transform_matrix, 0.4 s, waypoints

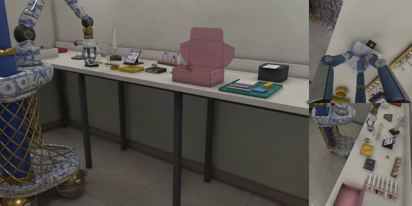R 382 -223 831, 0 1 -100, 92 -40 0, 15, tips 0 -29 147, 7 5 146, -7 4 147. Base. Camera -1387 -1100 1153, 92 23 -30, 24 -97 -1
matrix: 0.403 0.915 -0.001 0.382 0.915 -0.403 0.006 -0.223 0.005 -0.003 -1.000 0.831; gripper: 0.015; thumb: 0.000 -0.029 0.147; index: 0.007 0.005 0.146; middle: -0.007 0.004 0.147
base: 0.000 0.000 0.000

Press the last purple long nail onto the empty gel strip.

matrix: 0.395 0.919 -0.001 0.382 0.919 -0.395 0.006 -0.223 0.005 -0.003 -1.000 0.831; gripper: 0.014; thumb: 0.000 -0.030 0.147; index: 0.008 0.004 0.146
